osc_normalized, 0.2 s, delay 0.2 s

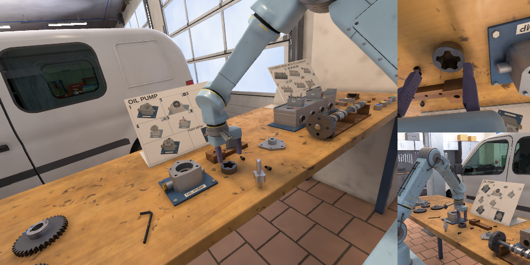R 540 147 60, -1 -1 -100, 2 100 -1, 67. Base. Camera 109 434 351, 83 -43 -35, -50 -85 -16

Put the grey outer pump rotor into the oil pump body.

[0.001, 0.000, -0.003, 0.000, 0.000, 0.000, -0.86, 0.000, 0.000, 0.000]
